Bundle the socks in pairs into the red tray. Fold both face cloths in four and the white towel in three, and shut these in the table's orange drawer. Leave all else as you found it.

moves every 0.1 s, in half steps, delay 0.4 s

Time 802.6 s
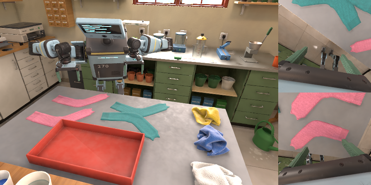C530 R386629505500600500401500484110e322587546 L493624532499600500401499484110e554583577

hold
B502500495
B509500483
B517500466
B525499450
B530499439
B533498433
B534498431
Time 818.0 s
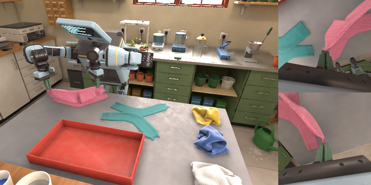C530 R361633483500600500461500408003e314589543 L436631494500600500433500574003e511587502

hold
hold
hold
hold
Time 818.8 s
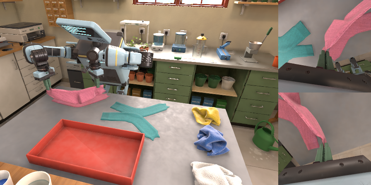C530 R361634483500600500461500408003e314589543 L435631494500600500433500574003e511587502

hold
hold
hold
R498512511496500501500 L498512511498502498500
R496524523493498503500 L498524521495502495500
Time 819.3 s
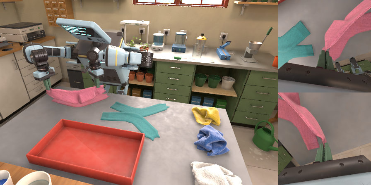C530 R360634483500600500461500408003e314589543 L435631494500600500433500574003e511587502

R495532529491498504500 L495530529493504493500
R496532531490498502500 L496532531491504494500
R494534532490498502500 L496534533491504494500
R494536534491498504500 L494536534491504494500e479496496
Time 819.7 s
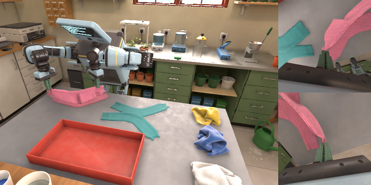C530 R360635484499600498462498408003e313589544 L435633495501600499434502575003e511587502

R496536533491496504500 L494536534491504494500e477494496
R496536531489496504500 L496534531491504494500
R494536532489498504500e476508525 L496534531493504493500
R496536531489498504500 L496536531490504492500
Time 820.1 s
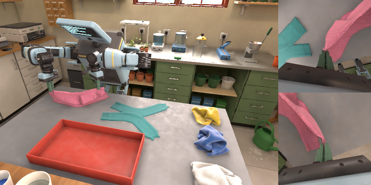C530 R359642491497600490463490407003e306592549 L434640502506599492436510576003e508588501

R496536531489498504500 L496536533490504492500
R494538534487498505500 L496536533490504492500
R494538532487496505500 L496536533490504492500
R496536531489496504500 L496536533490504492500
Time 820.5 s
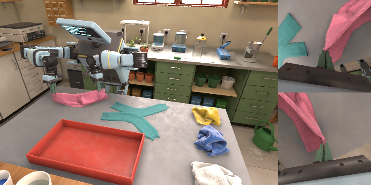C530 R358650498494598482466481408003e301595554 L433648509511598485439518577003e503587500

R495534529489498504500 L495534529490504492500
R495532527489498504500 L495532527491502494500
R497528525491498504500 L497528525493502493500
R498524521493498503500 L498524523493502493500
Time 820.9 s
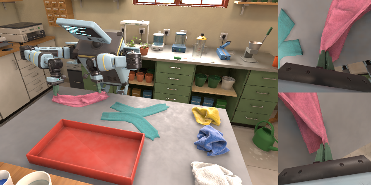C530 R357658505491596473469472409003e296598559 L432656516516596477443528577003e494588498

R498514513 L498514513
hold
L500500500
hold
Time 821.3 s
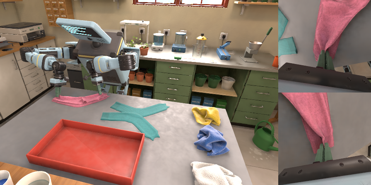C530 R357665512489593465471463411003e293603562 L431663522521593470446537576003e481590497

hold
R501498504498500500510 L497498505500500500510e493492503
R502498508498500500519e498492502 L494498509500500500520
R502496510 L492496510
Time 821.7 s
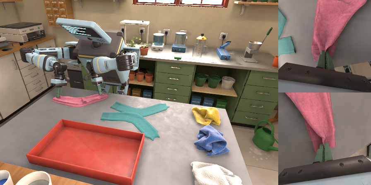C530 R357666512489593465472463412003e293603563 L431664523522593469446538576003e480591497

R504492511502500500511 L493492507500500500508
R508478511506502499500 L499482504503498504500
R510462508511504496508 L506472501507496507507
R518442507519508492500 L513458495512492512500
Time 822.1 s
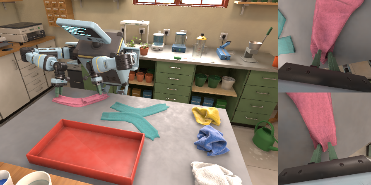C530 R357666513489593464471462412022e293603563 L430663524522593469446537576023e478590498

R524430508526512489505 L519446494518488517500
R530438508526514487500 L523444493518486517500e589484507
R534458508520516490504 L527448491515484515500
R542480506515516493500 L531454484512482510500
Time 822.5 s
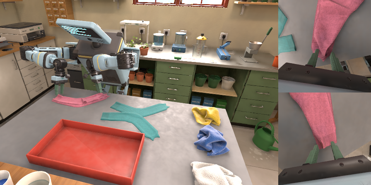C530 R358659515490595470469468410041e293600563 L431659525519594473444533576038e481588498

R554494506509516494500 L540460476510482508503
R571500507507518495500e548480452 L548464466505480507500
R585500506507520497504 L559466456503478507500
R595500506506522497500 L565466449505474505500e592508535
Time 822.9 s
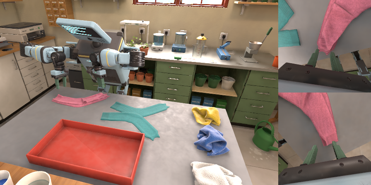C530 R365648517496599487457486411050e298593559 L436647523509599486432517572038e499586499

R603502507505522495500 L570468442505474505500e590508542
R607502506503522495500 L573470437505474505500
R611500505504522497504 L575472435503474504500
R613500505504522497500 L575472433503474504500
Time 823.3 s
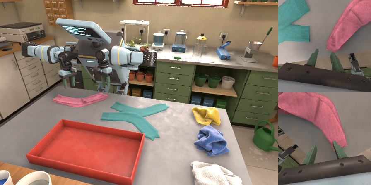C530 R381647518497600493445493417054e308589548 L447639515505600492421509561041e517587504

R609500505504522497500e604492460 L573474435503474504500
R603500505504520497500e600488470 L569474438502476502500
R596500504504518497503 L566476442502478502500
R584500504504516497500 L558480450502480502500
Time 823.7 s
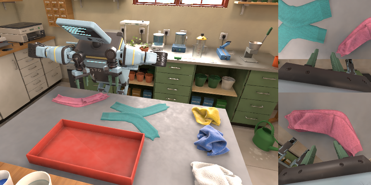C530 R405648519498600496431496427058e327587535 L463633502503600496411504545041e535590513

R570500503502514498500 L547482458502482502500
R541500502 L526488475
R513500502500504498500 L509496492500496500500
L500500500
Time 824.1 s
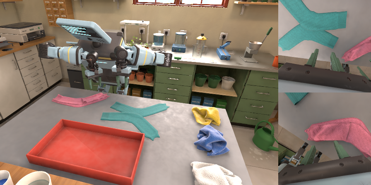C530 R426648520499600499421499438061e348585528 L478627489500600499404501529041e544593520

R498500498500500500500
hold
hold
R504522501497500505500
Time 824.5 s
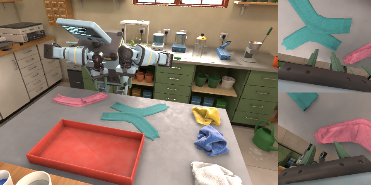C530 R434648521500600500418500443061e358585527 L483625484500600500402500522041e546594521

R511546504494500509503
R515560505492500512500e546510495
R515558503492500512500
R508548500493500507500e529528492
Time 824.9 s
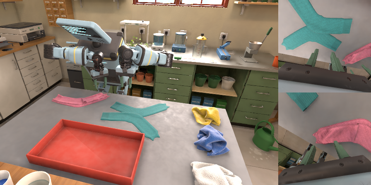C530 R434648520500600499418499443061e357585527 L483625484500600500402500522041e546594521

R504540499497500505500e512540489
R500532500e502536491
R502526500e501522496 Le500496502
R500520500
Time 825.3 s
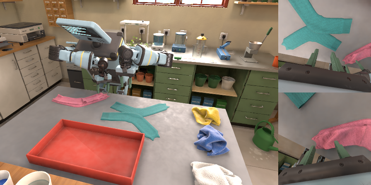C530 R437660521491599494419489443064e366588526 L483625484500600500402500522041e546594521

R500516500
hold
hold
hold
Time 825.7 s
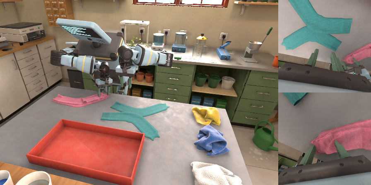C530 R437667521490599493419487443064e368595524 L483625484500600500402500522041e546593522

R500510500500500500495
hold
R498508498498500502500
hold
R496508499498500502492
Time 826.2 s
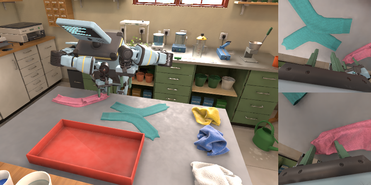C530 R437667521490599493419488443063e367596524 L482625484500600500402500522041e546593522

hold
R496508499
hold
R496508499499500504490
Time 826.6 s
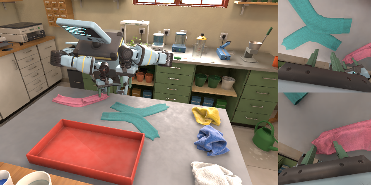C530 R437667521491599493419489443052e367596524 L483625484500600500402500522041e546593522

hold
R495508497
R495508497500500502500
R495508497500500502490
hold
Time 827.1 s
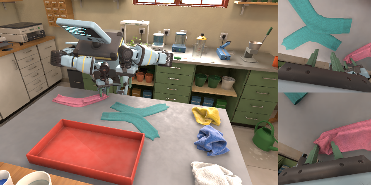C530 R438667522491599493419488443041e367596524 L483625484500600500402500522041e546593522

hold
hold
R496508499498500502490
hold
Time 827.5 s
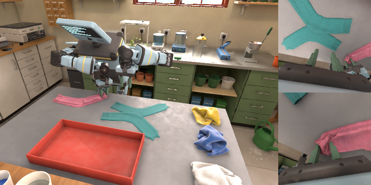C530 R437668522491599493419489443032e367596524 L483625484500600500402500522041e546593522

hold
hold
R498506498502500500490
hold
hold
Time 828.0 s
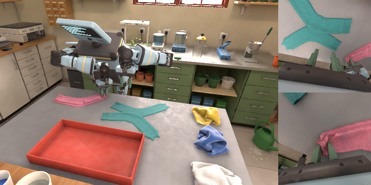C530 R437668521490599492419488443023e367596524 L482625484500600500402500522041e546593522

R502508502
R500508502500500500494
hold
hold
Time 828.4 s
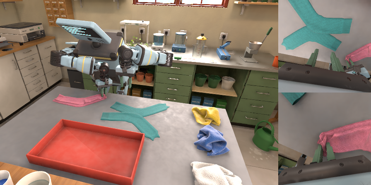C530 R437668521490599493419488443014e367596524 L482625484500600500402500522041e546593522

hold
hold
hold
hold
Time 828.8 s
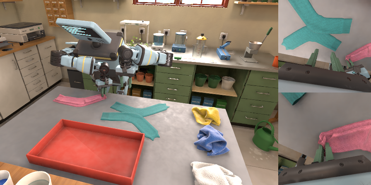C530 R437668521490599492419487443008e367596524 L482625484500600500402500522041e546593522

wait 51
R493486497502502500500
R482462493502504500500
R475442486500506500500
R473436487500506500500
R471442485500508498500e465464511
R466450484500510498500
R462456483500512498500
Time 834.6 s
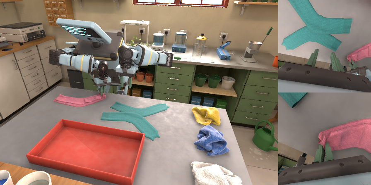C530 R434662520490599493418488445007e365594524 L483625484500600500402500522041e546593522

R457462480501516496500
R453464477503518493500
R448464475502520491500
R444466476504524489500
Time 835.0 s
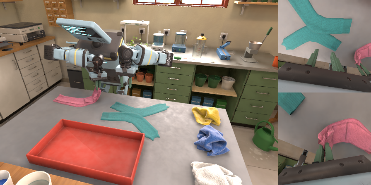C530 R428650517491599493414488450007e358587526 L483625484500600500402500522041e546593522

R443470476504526487500
R441476479504524487500
R443482480504524487500e434500527
R444488484502524487500
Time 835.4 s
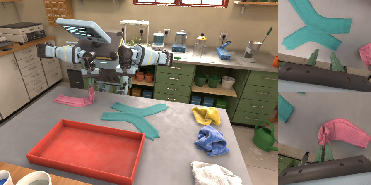C530 R417643512495600496407494463007e346585529 L483625484500600500402500522041e546593522

R445492488499524486500
R443500491499524484500
R443508491501526482500
R442516493500526480500
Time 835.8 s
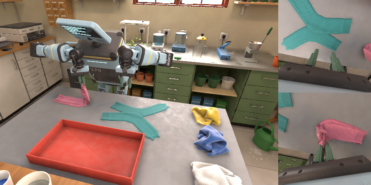C530 R405638507505600498402505481007e331585534 L482625484500600500402500522041e546593522

R442520493500524478500
R442524497499524476500
R443526499499522474500e429540565
R447526502499518474500e435538565
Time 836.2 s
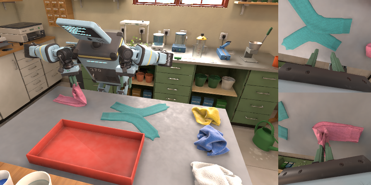C530 R392638505517598496401517499007e317589541 L483625484500600500402500522041e546593522

R452530505499516476500
R456536506497512476500
R459544508497510474500
R463548509495508474500
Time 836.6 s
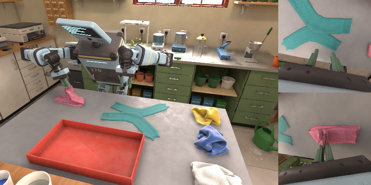C530 R380644505534594491408535515007e301598553 L482625484500600500402500522041e546593522

R465552509493506477500
R469550508494506479500
R473542505497506482500
R484524503498504490500
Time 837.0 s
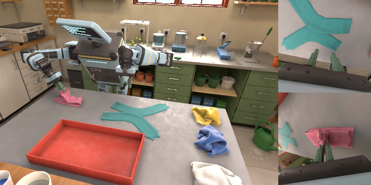C530 R371652506550586486417552523007e290608567 L483625484500600500402500522041e546593522

hold
hold
R500500500500500500500
hold
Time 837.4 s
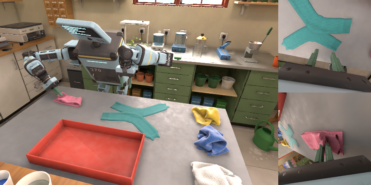C530 R364662508560577480426564524007e285616579 L482625484500600500402500522041e546593522

R500500500500500500505
R498496500
R494492501500500500517
R490490502
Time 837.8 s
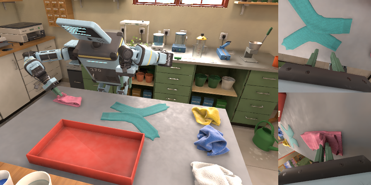C530 R364662508561577480427564524007e285616580 L483625484500600500402500522041e546593522

R488484502500498500529
R484470503503498507500
R482456503507498517525e502466489
R484450503509496527500 L500500500
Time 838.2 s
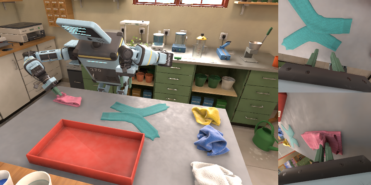C530 R363661508561577480427564524007e284616581 L483625484500600500402500522041e546593522

R490452502510494533508
R507464497511494535500
R530474488509496535507
R555482481507496535500
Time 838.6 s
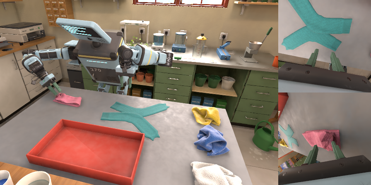C530 R360654509555582483422557524046e284613581 L482625484500600500402500522041e546593522

R575484477507496535505e575450394
R587486475508496533500e595446390
R589488475508498533505e603450401
R581490476506498529500e604458417
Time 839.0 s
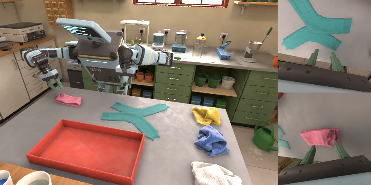C530 R363646507533594491409534524061e290604568 L482625484500600500402500522041e546593522

R566494481505498524500
R539494488503498514500
hold
R500500500
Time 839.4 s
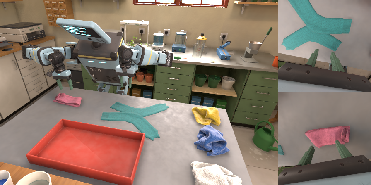C530 R382643502508600498403509523071e309593546 L482625484500600500402500522041e546593522

hold
R502504500500498500495
R510518498501492504500
R518534497502484508494
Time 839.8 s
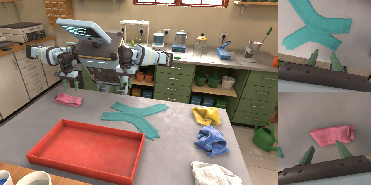C530 R388642500500600500403500522071e322589537 L482625484500600500402500522041e546593522

R523544493502480512500
R523548493501478514497
R522548496500480512500
R516544497502486508500
